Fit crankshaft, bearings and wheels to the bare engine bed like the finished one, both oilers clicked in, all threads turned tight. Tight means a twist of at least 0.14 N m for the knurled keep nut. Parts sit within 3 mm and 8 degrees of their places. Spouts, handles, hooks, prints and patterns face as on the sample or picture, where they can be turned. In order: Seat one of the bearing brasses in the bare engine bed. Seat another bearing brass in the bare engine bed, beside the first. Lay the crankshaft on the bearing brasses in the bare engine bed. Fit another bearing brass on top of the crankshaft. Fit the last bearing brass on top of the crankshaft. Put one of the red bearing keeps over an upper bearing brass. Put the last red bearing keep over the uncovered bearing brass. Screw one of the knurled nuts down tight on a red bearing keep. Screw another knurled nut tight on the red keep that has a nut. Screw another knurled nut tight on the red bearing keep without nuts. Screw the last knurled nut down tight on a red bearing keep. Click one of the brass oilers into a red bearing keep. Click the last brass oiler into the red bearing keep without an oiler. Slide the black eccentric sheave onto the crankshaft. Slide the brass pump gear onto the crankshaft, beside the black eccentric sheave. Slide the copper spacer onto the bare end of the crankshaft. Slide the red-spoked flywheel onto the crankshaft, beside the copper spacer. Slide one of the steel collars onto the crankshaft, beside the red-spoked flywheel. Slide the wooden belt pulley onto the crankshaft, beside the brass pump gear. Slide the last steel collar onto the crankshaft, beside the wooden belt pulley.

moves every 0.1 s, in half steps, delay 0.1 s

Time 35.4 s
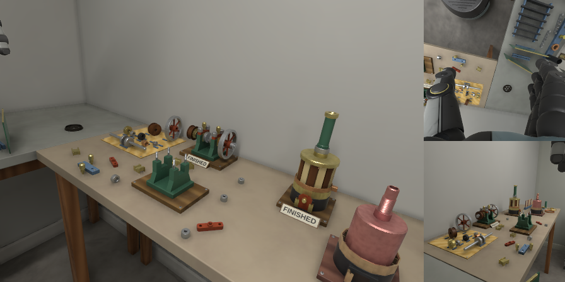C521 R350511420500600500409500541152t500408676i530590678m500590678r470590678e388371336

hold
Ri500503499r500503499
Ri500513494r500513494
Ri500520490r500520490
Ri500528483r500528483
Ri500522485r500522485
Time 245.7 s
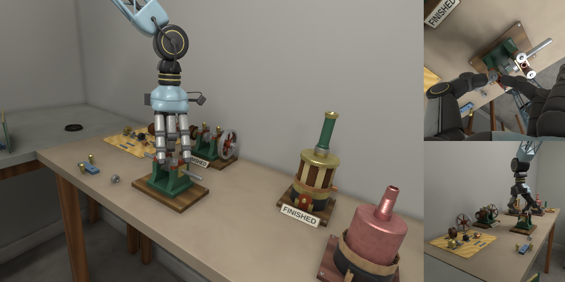C521 R476569407503600491526491404022t500476658i530624658m500521661r470621660e392423384

R502500499507410505500r500505496
R503498501507416510500
R503498501506414511500r500503497
R501498502505410509500
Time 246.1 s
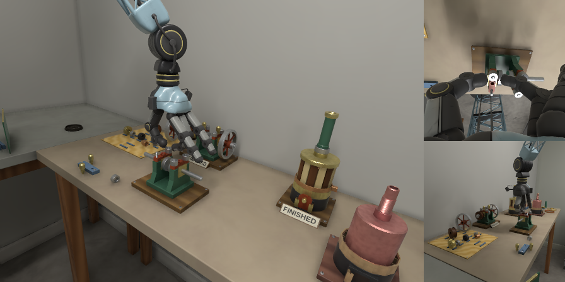C521 R477569408505600497583494445022t500476658i530624657m500521661r470624658e404415374

R500498500502408508500
R501500502499406507500
R501500502499404510500
R501500502495400512500e542502489
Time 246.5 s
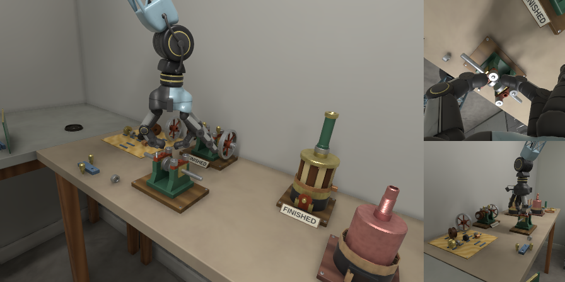C521 R477569408499600500598501519022t500476658i530624657m500521661r470625656e416411366

R501500502494396510500
R497502504496392505500
R496500502500392500500
R497498499506396499500
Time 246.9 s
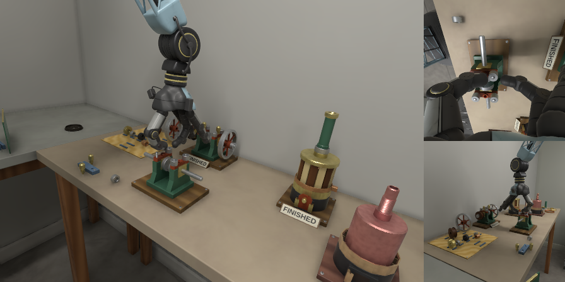C521 R476570409495600493556508583022t500476658i530624657m500521661r470625656e424411364

R497498499511400499500
R499498498512404501500
R498498496508404502500
R498500496505402502500
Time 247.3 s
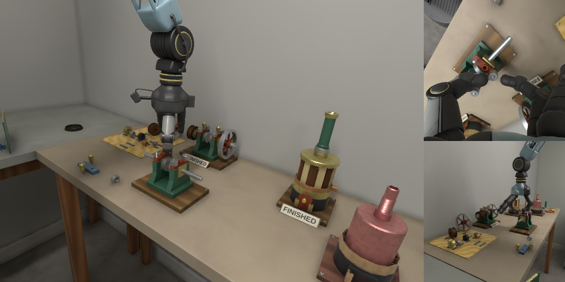C521 R476569409500600498483502598022t500476658i530624657m500521661r470625656e430408356

R497500499503398501500
R497500499500396500500
R499500498500396500500e532502478
R501500497500396500500
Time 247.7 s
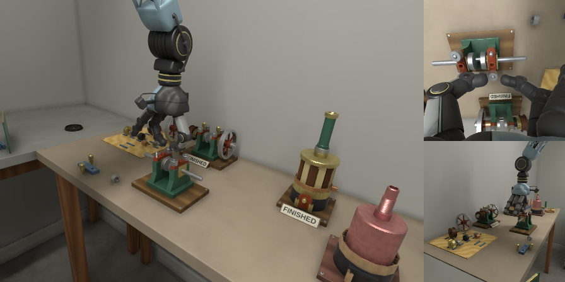C521 R475569408500600500419500559022t500476658i530624657m500521661r470625656e438408349

R500500496500398500500
R501500497500398500500
R499500498500400500500
R500500500500400500500t500502500m500498499
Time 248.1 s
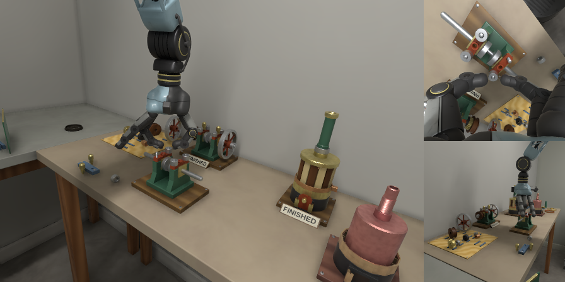C521 R475569408500600500400500495022t500476658i530624657m500521661r470625656e445408344

R502502499500400500500t500505500m500494499
R504504498500402500500t500505500
R501504497500434500500t500504500m500495500
R499502498500474500500t500501500m500495500
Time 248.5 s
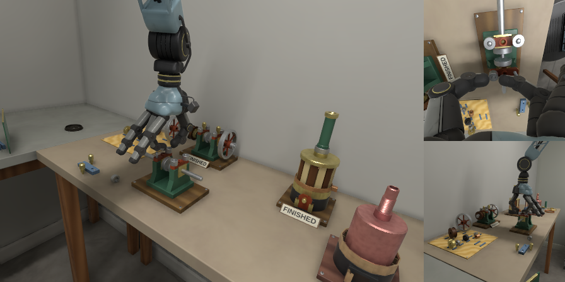C521 R475570407501600500438500421014t500479658i530624657m500517660r470625656e454410338

R497500499t500499499m500495500
Rt500500499m500499500
R498500501500504500500t500502498i500498501m500498498r500498502
R499500503500536500500t500505498i500493506m500496497r500493506e481496515
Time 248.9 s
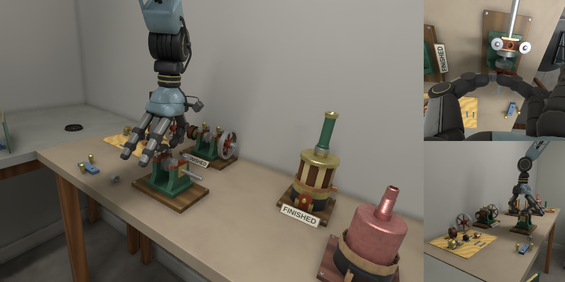C521 R475570407501600500448500414012t500478658i530624657m500514660r470625656e455411337

R499500503500576500500t500505498i500493506m500494497r500493506
R498498501500596500500t500505498i500492506r500492506
R498500501500600500500i500492506m500493497r500492506
R499500503500602500500i500492506r500492506
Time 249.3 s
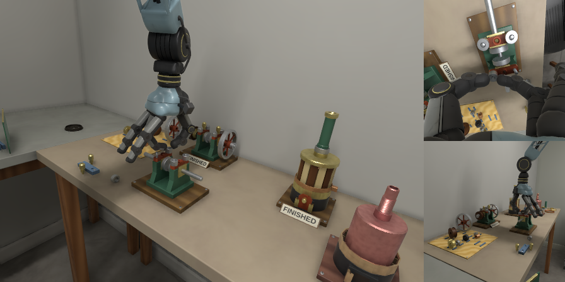C521 R475570408500600500416500446012t500479658i530617663m500514660r470618662e450409341

R499500503500604500500i500492505r500492505
R501500502500606500500i500492505r500492505
R501500502500606500500i500492505r500492505
R501500502500606500500i500492505m500493496r500492505e460498531
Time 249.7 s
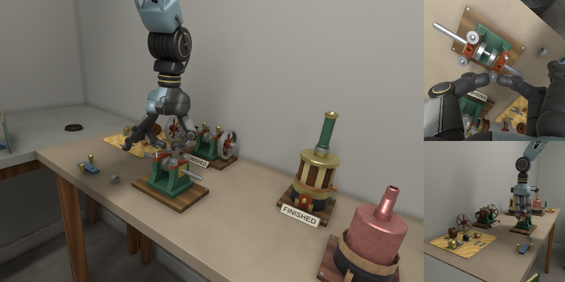C521 R475570408500600500402500522011t500479658i530607670m500514660r470608669e442408347

R501500502500606500500i500492504r500492505
R501500502500604500500
R503500501497600499500i500495502r500496502
R503500501495598498500
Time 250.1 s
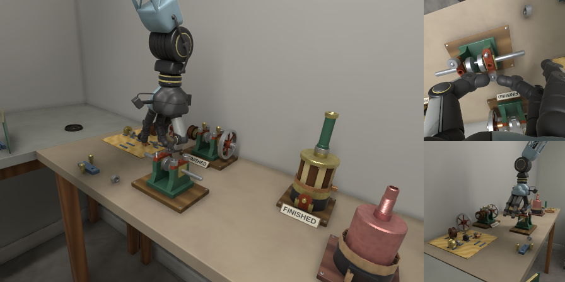C521 R475570408499600500448500585011t500479658i530598675m500514660r470599675e434408353

R503500501490598499500
R503500501488596499500
R504502500491598500500i500499501r500499500
R504500498496606500500e474512532
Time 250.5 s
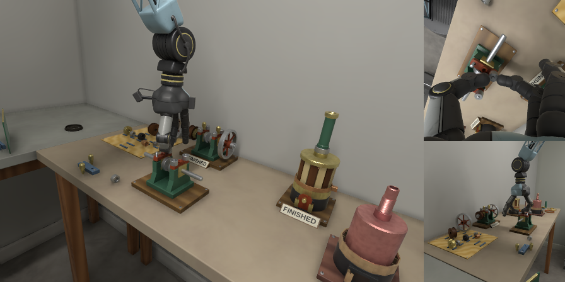C521 R476570409498600494519506598011t500479658i530596676m500514660r470597676e427410361

R503500496500610500500
R501500497504608495500r500498500
R500500496506604490500
R500500496503600489500
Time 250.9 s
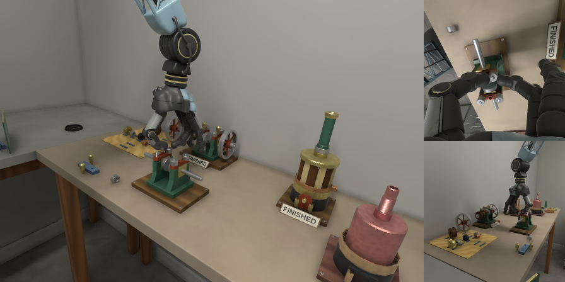C521 R477570408495600497584506554011t500479658i530595676m500514660r470595676e422411366

R499500498501596490500
R499500498501594493500e442512531
R499500498499594494500
R497502499495590491500
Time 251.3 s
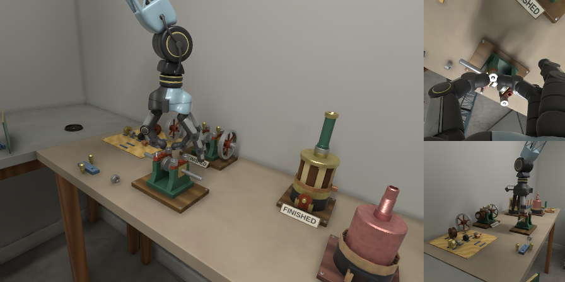C521 R477570408501600501599499484012t500479658i530595677m500515660r470594676e411412370

R498502501492584489500
R498502501492584489500
R498502501494592494500
R499502498500602500500
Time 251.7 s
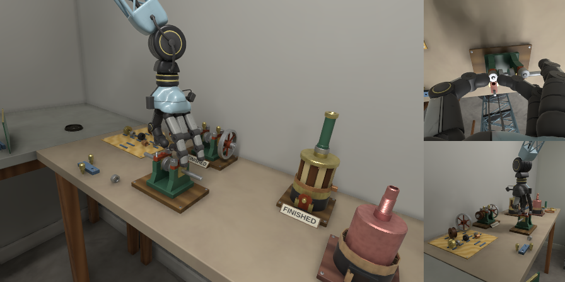C521 R477570408506600495574492433012t500479658i530595677m500515660r470594676e397419380

R499502498503606501500
R499502498503606501500
R499500498506608499500e472534529
R499500498510610497500
